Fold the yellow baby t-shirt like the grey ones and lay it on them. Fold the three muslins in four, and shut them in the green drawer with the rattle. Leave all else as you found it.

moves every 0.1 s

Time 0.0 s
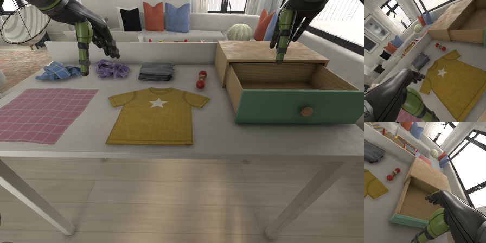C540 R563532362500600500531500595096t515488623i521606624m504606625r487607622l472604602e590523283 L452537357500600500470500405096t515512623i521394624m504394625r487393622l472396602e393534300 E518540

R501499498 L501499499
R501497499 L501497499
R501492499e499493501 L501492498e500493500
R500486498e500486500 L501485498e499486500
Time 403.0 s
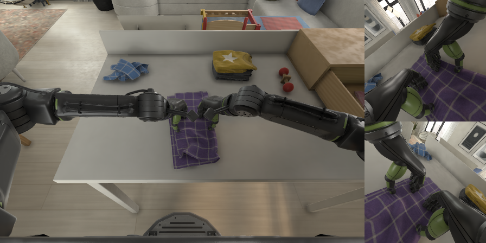C554 R525625345490599496456499590045t515517624i521577626m504576624r488578621l473579609e609575291 L501624343511599498467502406046t515484624i521423625m504424625r487423621l473421609e412564307 E500554

R500504498
hold
R500503499m499501501 L499504499
hold
R500504498 L499503499
Rm500502502
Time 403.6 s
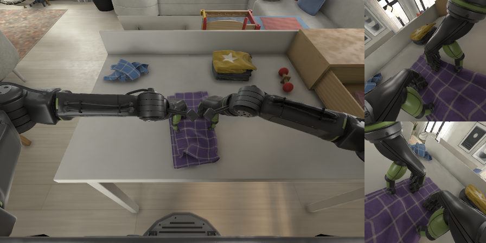C554 R525625345489599496456499590045t515516624i521577626m504576625r488578621l473579609e609575291 L500624344511599498467501406045t515483624i521423625m504423625r487423621l473421609e412564307 E500554

hold
Rt500501501m500503502
Lt501499500
hold
Rt500506500i500494500m500496501r500495500l500494500 Lt500495500i500505500m500504500r500505500l500505500
R501504499m500495500
Rt500506500i500494500m500495500r500495500l500494500 Lm500505500r500505500l500504500
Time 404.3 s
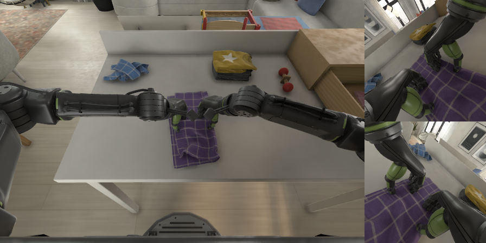C554 R525625345489599496456499590039t515520625i521572626m504574625r488574622l473574609e609575291 L500624344511599498467501406041t515482624i521427625m504426625r487426621l473425609e412564307 E500554

R501504498t500506500i500494500m500495500r500495500l500495500 Lt500495500i500504500m500504500r500505500l500505500
Rt500506499i500494500m500495500r500495500l500495500 Li500504500m500504500r500505500l500505500
Rt500507499i500494500m500495500r500495500l500495500 Lt501500500i500504500m500504500r500505500l500505500
Rt500506499i500494499m500495500r500495500l500495500 Li500504500m500504500r500505500l500505500
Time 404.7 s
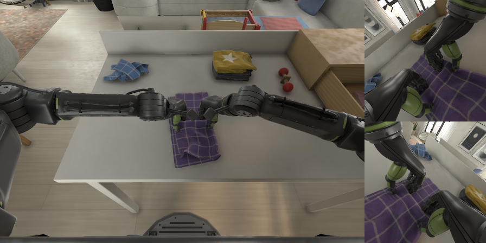C554 R525625345489599496456499590027t515525624i521565626m504569625r488568622l473568609e609575291 L501624344511599497467501406035t515481624i521432625m504430625r487432621l472430609e412564307 E500554

Ri500494500m500496500r500495500l500495500 Li500504500m500504500r500505500l500505500
Rt500504500i500495500m500496500r500495500l500495500 L499502499i500504500m500504500r500505500l500505500
Ri500495500m500496500r500495500l500496500 Lt500499500i500505500m500504500r500505500l500505500
R501504498t500504500i500494500m500496501r500495500l500496500 L499503498i500505500m500505500r500505500l500505500
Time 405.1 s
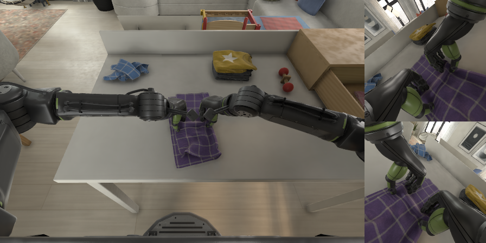C554 R525625345489599496456499590019t516529624i521559626m504565625r488562622l473563609e609575291 L501624344511599498467501406033t515482624i521436625m504433625r487438621l472436609e412564307 E500554

Rt499504500i500494500r500495500l500496500 Li500505500r500505500l500506500
Rt499505500i500494500m500502501r500495500l500495500 Li500505500m500499500r500505500l500506500
Rt500505500i500493499r500495500l500495500 Li500505500r500505500l500506500
Rt500505500i500493498r500494500l500495500 L498504499i500505500r500505500l500506500
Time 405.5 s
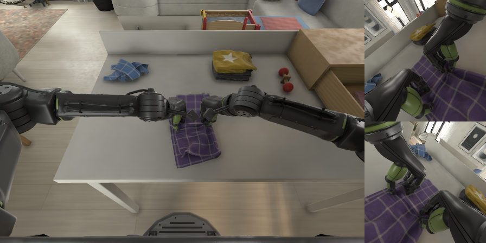C554 R525625345489599496456499590010t515533625i521553626m504563625r487557622l472556609e609575291 L501624343511599498467502406028t514482624i521443626m505435625r487445622l472444609e412564307 E500554

Rt500506499i500494498r500494499l500495500 Li500505500r501505500l501506500
Rt500506500r500493499l500495500 Li500506499r501505500l501505500
Rt501509497i499495498m500499500r500499500l500501500 Li500506499r500505500
Rt503526489i498486494m500494498l500502500 Li500505499
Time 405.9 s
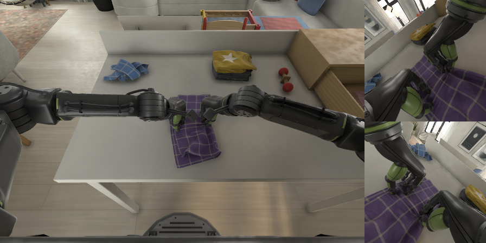C554 R525625345489599496456499590007t515536625i522551626m504564625r487551622l472551609e609575291 L501625344511599498467502406025t514482624i521449625m505434625r488451622l473451610e412564307 E500554

Rt505540478i497477489m500489496r500500499l500501500 L498503499i500504499
Rt506541474i495474486m500489495 Lt501487499m499502500r500494500l500494500
Rt507538476r500499500 Lt503469492i499511495m500506498r500494500
Rt508536477i496471485 Lt505455483i498520490m500511496r500496500l500496500
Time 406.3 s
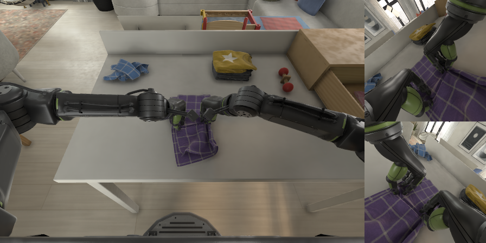C554 R525625345489599496456499590000t513544622i523553626m504557622r487551621l472552609e609575291 L501625343511599498467502406009t516469623i521454624m504437624r487449621l473447609e412564307 E500554

Rm500494498 Lt505461480i497521488m500513495r500501500l500501500
Rr500499500l500499500 Lt506466482i496524487m500510497r500502501l500503500
Rm501493498 L499503499i496526485m500507498r500503501l500504500
Rt509536477 Lt507472484m500507498r500503500l500504500
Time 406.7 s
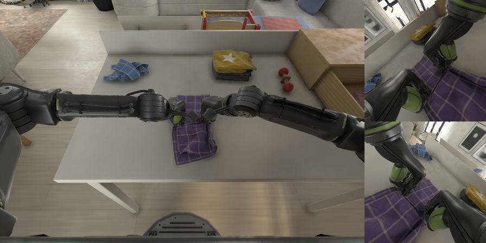C554 R524625345489599496456499590000t512544622i522553626m504557623r487550622l472552609e609575291 L501625344511599498467502406000t513456619i522451625m504445622r488452621l472448610e412564307 E500554

Lt507471484m500508498
Rm500493497 Li496525486
L498503499m501508497
L498504499
R502505499 Lt508471483m501509496
hold
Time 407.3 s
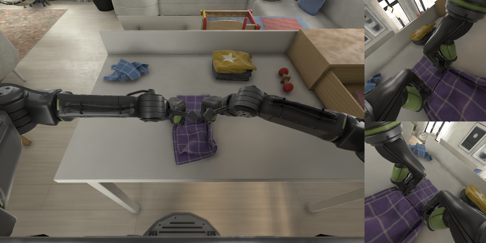C554 R525625345489599496456499590000t512544622i522553627m504557623r487550622l472551609e609575291 L501625344512599498467502406000t513455620i522451625m503446623r488454621l472451610e412565307 E500554

hold
R502504499
L498503499
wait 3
L498504499
hold
hold
L498503499
hold
R502505499
hold
L498504499
hold
hold
R502499499 L499498499
R502492498 L499491499
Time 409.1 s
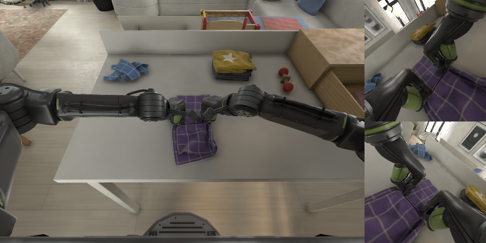C554 R525625345489599495456499590000t512545622i522553627m504557623r487550622l472551609e609575291 L501625344511599498467502406000t513455620i522450625m503446623r488453621l472451610e412564307 E500554

R502483499 L500482499i496527485
R501474498 L499474498
R500471497500501500500 L499472497
R499472496t509536477 L498472497500501500500
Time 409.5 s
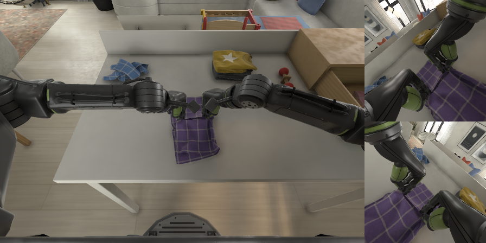C554 R525615344489599495457500590000t512545622i522553627m504557623r487550622l472551609e610571292 L501614343511599498467502406000t513455620i522451625m503446623r488453621l472451610e411560307 E500554

R499473495500501500500 L498472496t508471482m502510496e497481501
R499472494500502499500 L498472495499501501500
R498472492 L498473493
R498473491500502500500 L498473492499501500500
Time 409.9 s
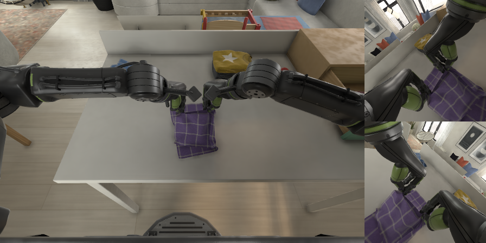C554 R524603341490599495459500591000t512545622i522553627m504557623r487550622l472551609e610567293 L500603340511599497466500406000t513455620i522451625m505446624r488453621l472451610e410552307 E500554

R498474490 L497473491
R497475489499501500500 L497474490
R497476489499501499500e498485506 L497476490500501501500
R497477487500501499500 L497477489
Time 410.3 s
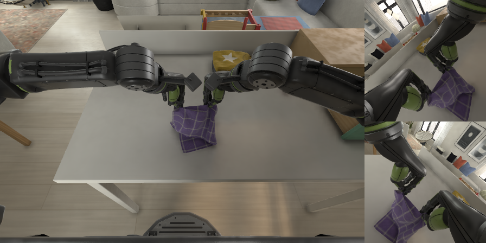C554 R523593337490599495461501592000t512545622i522553627m504557623r487550622l472551609e610562295 L499592336510599496465500406000t513454620i522451625m505446624r488453621l472451610e408546307 E500554

R498478486 L497478487
R498479484 L497479485499500500500e496484497
R497480482 L497480483e497485497
R497481480 L497480480
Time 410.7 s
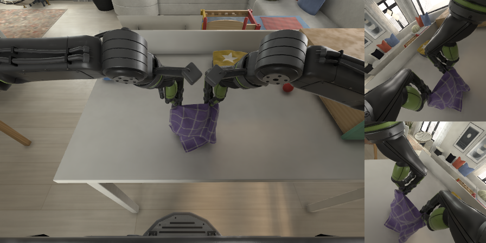C554 R522584330490599495461500592000t512545622i522553627m504557623r487550622l472551609e609557296 L498583330510599495465499406000t513454620i522451625m505446624r488453621l472451610e407540305 E500554

R497481478 L496481479
R497482478 L496483479
R497486481 L497487481
R498490486 L498490486
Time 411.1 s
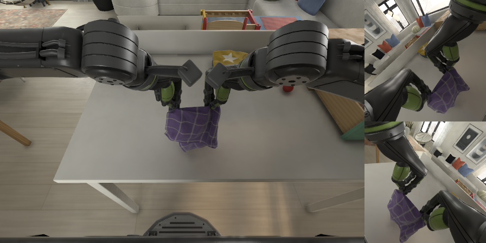C554 R521578322490599496461500592000t512545622i522553627m504557623r487550622l472551609e609553298 L497577322510599495465499406000t513454620i522451625m505446624r488453621l472451610e406536304 E500554

R499495492 L498495492
hold
hold
hold
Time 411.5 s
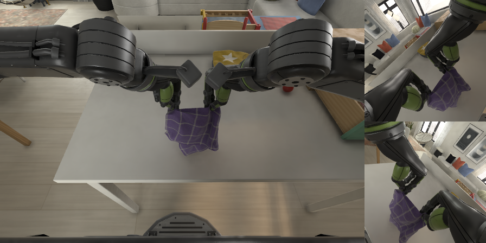C554 R521577321490599495461501592000t512545622i522553627m504557623r487550622l472551609e608552298 L497576321510599495465499406000t513454620i522451625m505446624r488453621l472451610e406535304 E500554

L500499499
hold
R500499499500500500500
hold
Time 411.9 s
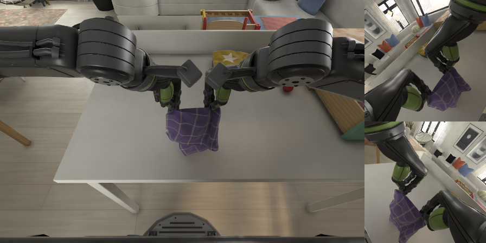C554 R521577321490599495461501592000t512545622i522553627m504557623r487550622l472551609e608552298 L497576321510599495465499407000t513454620i522451625m505446624r488453621l472451610e406535304 E500554

hold
hold
hold
hold
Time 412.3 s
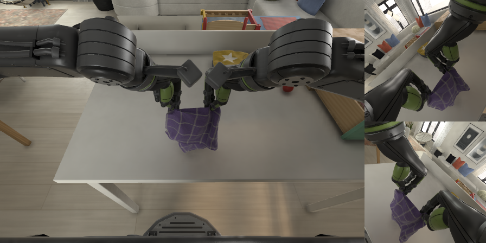C554 R521577321490599495461501592000t512545622i522553627m504557623r487550622l472551609e608552298 L497576321510599495464499407000t513454620i522451625m505446624r488453621l472451610e406535304 E500554

hold
hold
hold
hold
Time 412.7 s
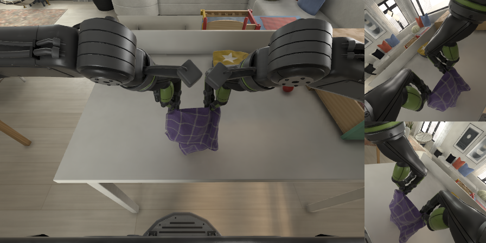C554 R521577321490599495461501592000t512545622i522553627m504557623r487550622l472551609e608552298 L497576321510599495464499407000t513454620i522451625m505446624r488453621l472451610e406535304 E500554

hold
hold
hold
hold
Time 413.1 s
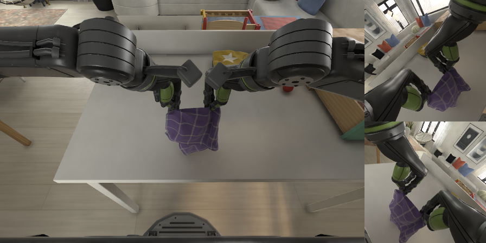C554 R521577321490599495461501592000t512545622i522553627m504557623r487550622l472551609e608552298 L497576321510599495464499407000t513454620i522451625m505446624r488453621l472451610e406535304 E500554

hold
hold
hold
hold
